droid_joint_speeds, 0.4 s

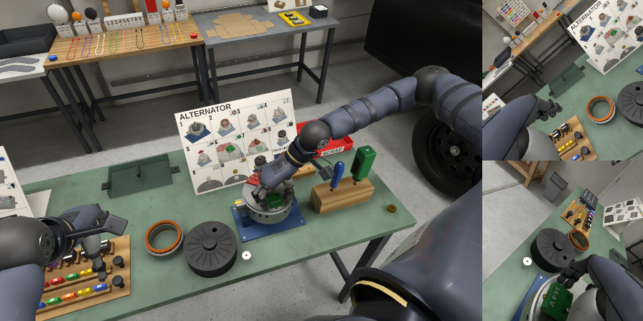R joints 79 37 -100 112 71 -42 7, 444 -12 160, 0 0 -100, 30 95 0, 54, tips 15 12 124, 24 81 126, 6 82 125, -10 40 66, -21 39 60. L joints 108 92 -100 116 90 -60 5, 461 399 323, 0 0 -100, -94 34 0, 96, tips 15 12 123, 21 -106 124, 4 -106 125, -13 -107 122, -28 -104 102. Torso joints 839. Base. Camera 91 310 804, 59 -37 -71, -56 -82 -4

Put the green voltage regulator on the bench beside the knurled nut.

[0.00, 0.00, 0.00, 0.00, 0.01, 0.00, -0.01, 0.50, 0.000, 0.012, 0.000, 0.000, -0.013, 0.000, 0.000, -0.013, 0.000, 0.000, 0.000, 0.000, 0.000, 0.000, 0.000, 0.00, -0.01, 0.00, 0.00, 0.00, 0.00, 0.01, 0.00, 0.000, 0.000, 0.000, 0.000, 0.000, 0.000, 0.000, 0.000, 0.000, 0.000, 0.000, 0.000, 0.000, 0.000, 0.000, 0.000, 0.000, 0.000, 0.000]
